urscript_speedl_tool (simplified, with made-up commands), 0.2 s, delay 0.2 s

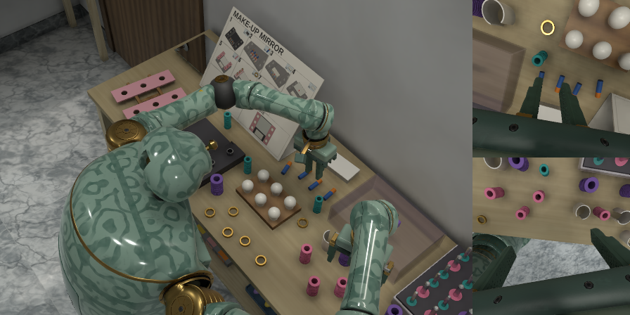R 272 1189 599, -1 100 -1, 85 0 -53, 110. L 218 1295 948, 7 99 -9, -70 12 70, 26. Base. Camera 1438, 0 79 61, 100 0 0

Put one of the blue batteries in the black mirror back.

right: speedl(in_tool([0.000, -0.001, 0.068, 0.00, 0.00, 0.00]), a=5)
right: rq_move(0)
left: speedl(in_tool([0.000, 0.011, 0.071, 0.00, 0.00, 0.00]), a=5)
left: rq_move(195)
set_base([0.000, 0.000, 0.00])
